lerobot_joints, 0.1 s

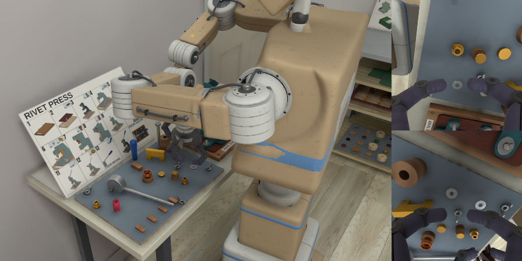R joints 95 0 -117 86 -57 8 -14, 368 -50 83, -3 11 -99, -98 -19 1, 24, tips 0 -21 130, 0 20 130. L joints 83 1 -103 100 -72 -13 18, 297 31 73, 3 -11 -99, 98 18 1, 25, tips 0 21 130, 0 -21 131. Torso joints 556. Base. Camera -170 881 853, 38 -74 -56, -89 -46 0
{"right_j1.pos": 94.5, "right_j2.pos": 0.2, "right_j3.pos": -117.5, "right_j4.pos": 85.8, "right_j5.pos": -56.7, "right_j6.pos": 7.9, "right_j7.pos": -14.2, "right_grip.pos": 19, "right_thumb_x.pos": 0.0, "right_thumb_y.pos": -20.5, "right_thumb_z.pos": 130.2, "right_index_x.pos": 0.0, "right_index_y.pos": 20.4, "right_index_z.pos": 130.2, "left_j1.pos": 82.7, "left_j2.pos": 0.7, "left_j3.pos": -103.2, "left_j4.pos": 100.1, "left_j5.pos": -72.4, "left_j6.pos": -12.8, "left_j7.pos": 18.5, "left_grip.pos": 20, "left_thumb_x.pos": 0.0, "left_thumb_y.pos": 21.0, "left_thumb_z.pos": 129.6, "left_index_x.pos": 0.0, "left_index_y.pos": -20.6, "left_index_z.pos": 130.7, "t1.pos": 555.6, "forward.pos": 0.0, "left.pos": 0.0, "turn_left.pos": 0.0}

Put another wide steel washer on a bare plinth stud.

{"right_j1.pos": 87.8, "right_j2.pos": -3.1, "right_j3.pos": -119.8, "right_j4.pos": 77.6, "right_j5.pos": -53.9, "right_j6.pos": 4.7, "right_j7.pos": -13.5, "right_grip.pos": 19, "right_thumb_x.pos": 0.0, "right_thumb_y.pos": -20.6, "right_thumb_z.pos": 130.3, "right_index_x.pos": 0.0, "right_index_y.pos": 20.6, "right_index_z.pos": 130.3, "left_j1.pos": 82.0, "left_j2.pos": 0.6, "left_j3.pos": -103.8, "left_j4.pos": 99.3, "left_j5.pos": -71.8, "left_j6.pos": -13.3, "left_j7.pos": 17.7, "left_grip.pos": 20, "left_thumb_x.pos": 0.0, "left_thumb_y.pos": 20.6, "left_thumb_z.pos": 129.9, "left_index_x.pos": 0.0, "left_index_y.pos": -20.1, "left_index_z.pos": 130.3, "t1.pos": 561.3, "forward.pos": 0.0, "left.pos": 0.1, "turn_left.pos": 0.0}
